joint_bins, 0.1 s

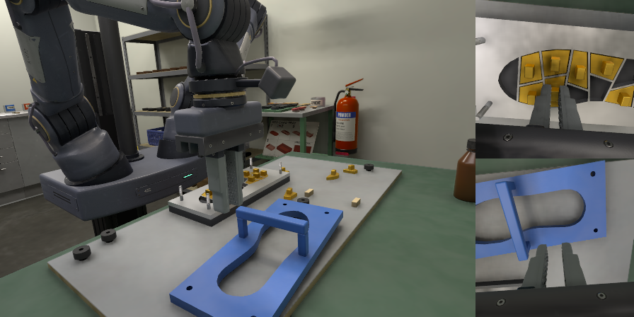R joints 0 44 6 67 -25 72 13, 590 -216 119, 1 0 -100, 0 -100 0, 17. L joints -17 51 25 94 -43 59 -115, 429 -42 51, 0 0 -100, 0 100 0, 9. Torso joints 432. Base. Camera 831 -477 266, -62 74 -25, 77 63 -6

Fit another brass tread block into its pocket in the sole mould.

128 128 128 128 128 128 128 39 128 128 128 128 128 128 128 55 128 128 128 128
